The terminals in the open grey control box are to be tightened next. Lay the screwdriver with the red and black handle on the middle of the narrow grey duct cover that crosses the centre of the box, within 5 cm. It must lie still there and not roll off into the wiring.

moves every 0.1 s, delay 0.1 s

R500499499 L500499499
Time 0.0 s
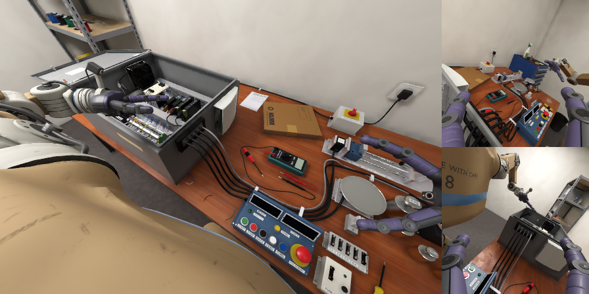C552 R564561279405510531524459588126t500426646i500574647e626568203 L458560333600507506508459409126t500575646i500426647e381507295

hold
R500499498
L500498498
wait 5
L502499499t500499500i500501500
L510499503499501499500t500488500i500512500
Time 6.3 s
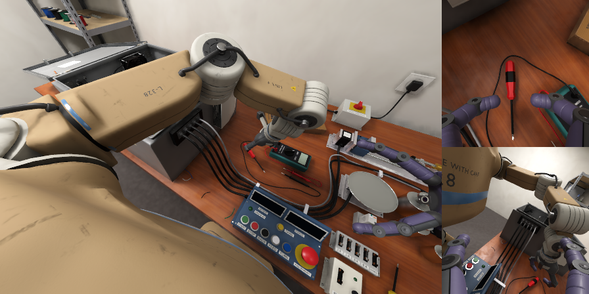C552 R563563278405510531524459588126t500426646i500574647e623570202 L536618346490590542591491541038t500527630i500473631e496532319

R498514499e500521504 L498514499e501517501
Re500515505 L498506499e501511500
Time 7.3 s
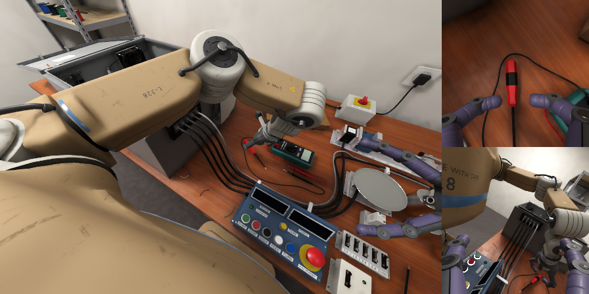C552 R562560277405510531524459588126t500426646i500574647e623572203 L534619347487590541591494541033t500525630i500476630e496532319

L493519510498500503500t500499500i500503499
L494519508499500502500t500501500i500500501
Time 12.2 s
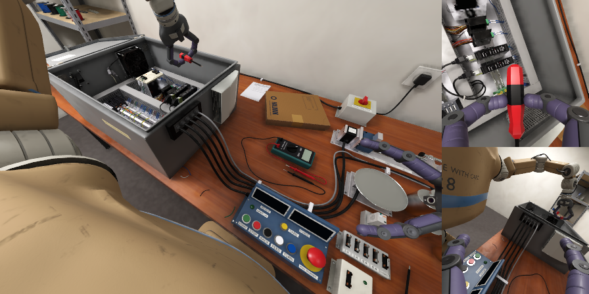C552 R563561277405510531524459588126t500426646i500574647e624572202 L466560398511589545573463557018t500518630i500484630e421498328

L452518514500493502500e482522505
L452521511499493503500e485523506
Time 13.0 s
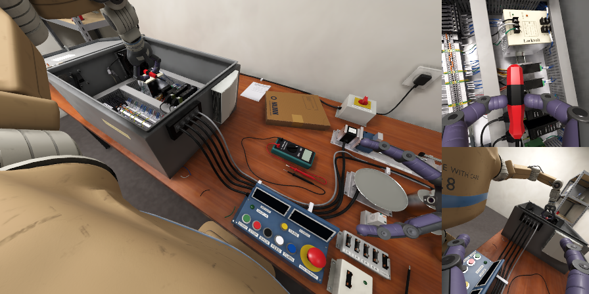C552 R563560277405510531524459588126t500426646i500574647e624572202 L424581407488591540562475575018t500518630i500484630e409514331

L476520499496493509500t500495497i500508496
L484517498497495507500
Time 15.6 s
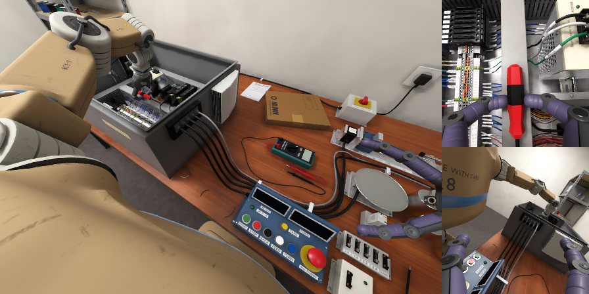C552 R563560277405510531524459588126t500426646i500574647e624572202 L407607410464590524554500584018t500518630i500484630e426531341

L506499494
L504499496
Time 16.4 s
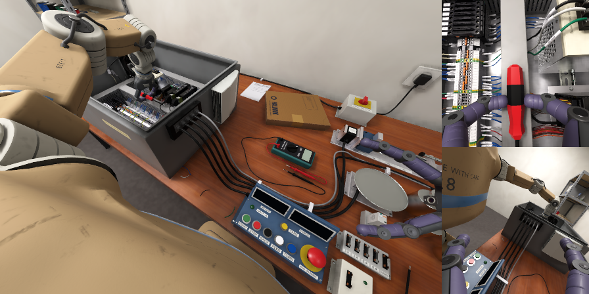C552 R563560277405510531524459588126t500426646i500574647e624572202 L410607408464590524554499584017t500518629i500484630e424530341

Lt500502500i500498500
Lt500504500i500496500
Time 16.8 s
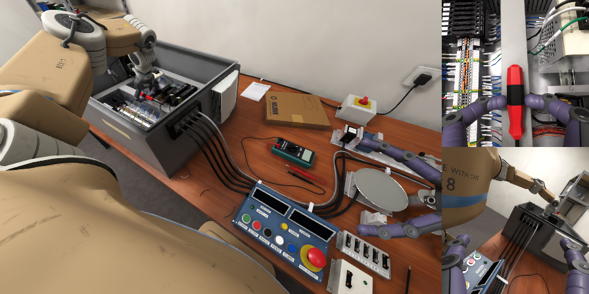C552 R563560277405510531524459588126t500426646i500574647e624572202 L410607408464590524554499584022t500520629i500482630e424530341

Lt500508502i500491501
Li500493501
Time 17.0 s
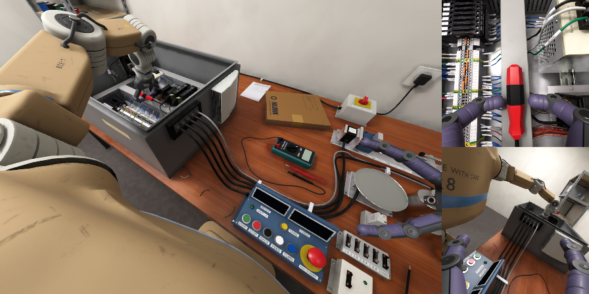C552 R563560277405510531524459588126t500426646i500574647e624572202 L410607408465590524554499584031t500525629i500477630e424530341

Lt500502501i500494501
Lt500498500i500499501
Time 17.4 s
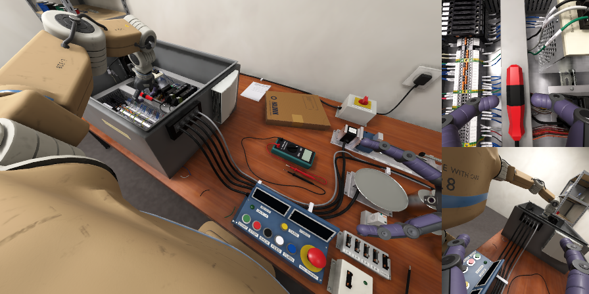C552 R563560277405510531524459588126t500426646i500574647e624572202 L410607408464590523554500584039t500528631i500472631e424530341

Li500503500
Lt500499500
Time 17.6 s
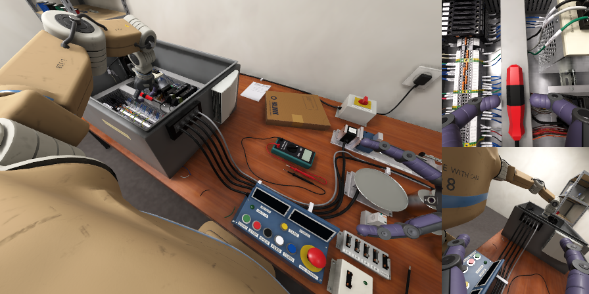C552 R563560277405510531524459588126t500426646i500574647e624572202 L410607408464590524554500584036t500526630i500474631e424530341

L500495498
L500488498
L502480497t500502500i500497500
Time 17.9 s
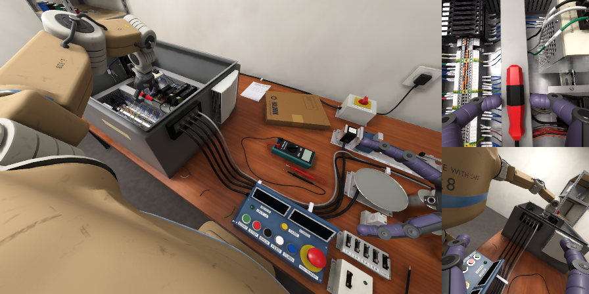C552 R563560277405510531524459588126t500426646i500574647e624572202 L410607408465590524554499584035t500526630i500475631e424530341

L504471496501501500500
L507462495503503499500t500505500i500495500
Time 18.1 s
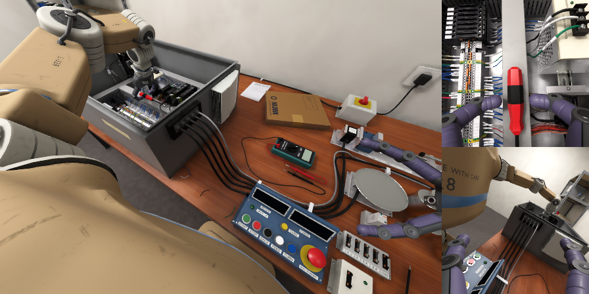C552 R563560277405510531524459588126t500426646i500574647e624572202 L410603408465590524554499584035t500526630i500475631e424528341

L511456494506505497500
L516452492508507496500t500505502i500495502
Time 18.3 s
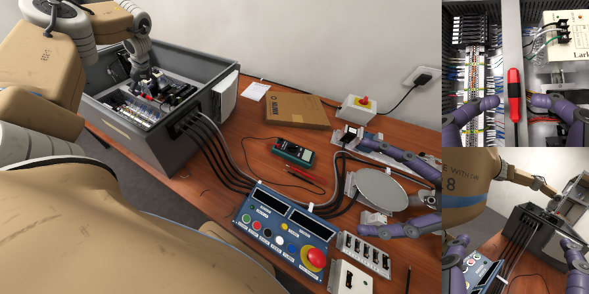C552 R563560277405510531524459588126t500426646i500574647e624572202 L411595407466590526556497583040t500528630i500472631e421523339

L520453490509508495500t500504502i500496502
L524457490509508495500t500503503i500494505
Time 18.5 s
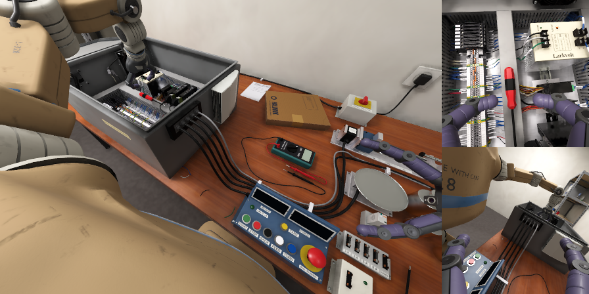C552 R563560277405510531524459588126t500426646i500574647e624572202 L415585406470589534560490579045t500531631i500470631e414518335

L527460489509508496500t500504504
L526464489508507496500t500504506i500494507
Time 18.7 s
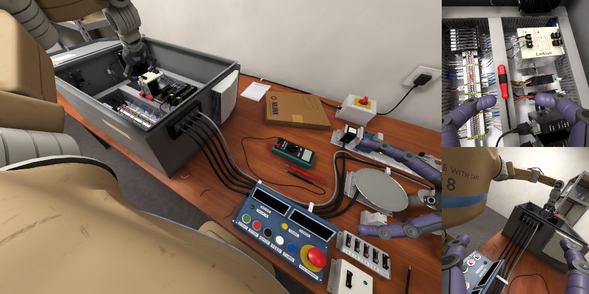C552 R563560277405510531524459588126t500426646i500574647e624572202 L421576405476588542565482574051t500534632i500467633e410514332

L524470490506506496500t500505506
L521477492505505497500t500504506i500495507
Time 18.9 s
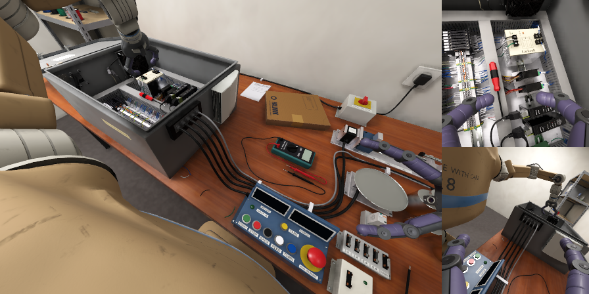C552 R563560277405510531524459588126t500426646i500574647e624572203 L427567403481585549568475569057t500537636i500463637e407510328

L517483493503503498500t500503505
L512488495502502499500
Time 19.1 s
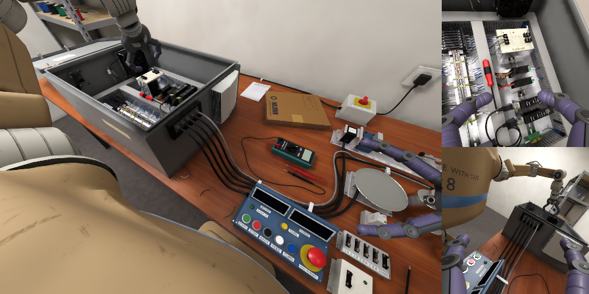C552 R563560277405510531524459588126t500426646i500574647e624572203 L431562401485583553570471565063t500539640i500460641e406507327

hold
hold
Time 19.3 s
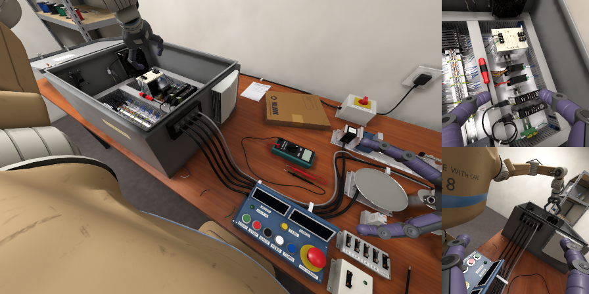C552 R563560277405510531524459588126t500426646i500574647e624572203 L434560401487582555571469563067t500541643i500458644e407506326

Lt500501500
hold
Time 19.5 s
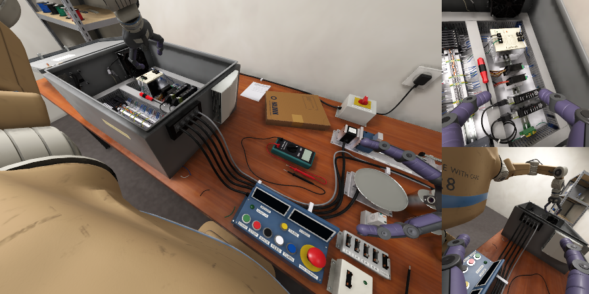C552 R563560277405510531524459588126t500426646i500574647e624572203 L435560401487582555571469563067t500541643i500458644e407506326

L500498498t500501500
hold
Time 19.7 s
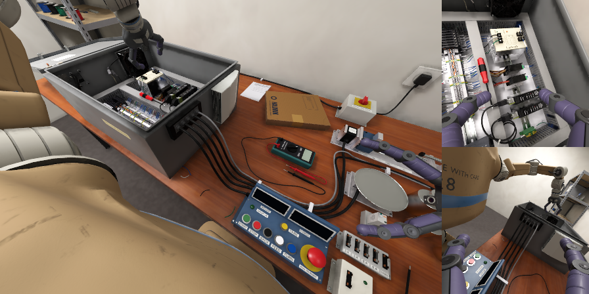C552 R563560277405510531524459588126t500426646i500574647e624572202 L435560401487582555571469563067t500542643i500458644e407506326

hold
hold
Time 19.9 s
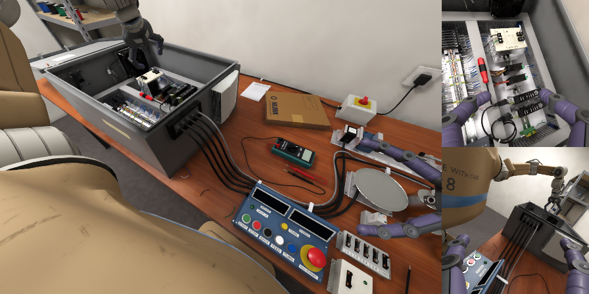C552 R563560277405510531524459588126t500426646i500574647e624572202 L435560400487583555571469563068t500542643i500458644e407506326

hold
hold
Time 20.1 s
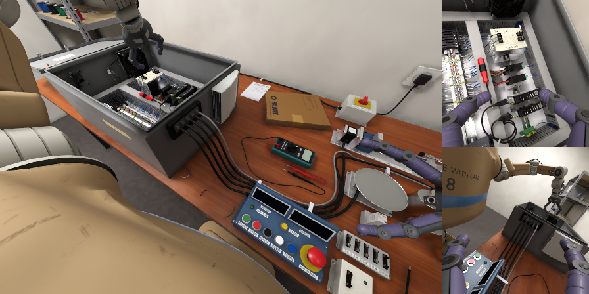C552 R563560277405510531524459588126t500426646i500574647e624572202 L435560400487583555571469563068t500542643i500458644e407506326

hold
hold
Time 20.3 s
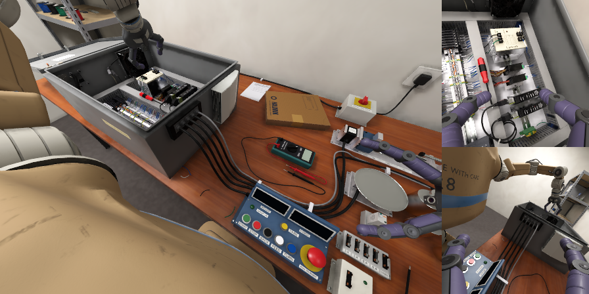C552 R563560277405510531524459588126t500426646i500574647e624572202 L435560400487583555571469563068t500542643i500458644e407506326

done
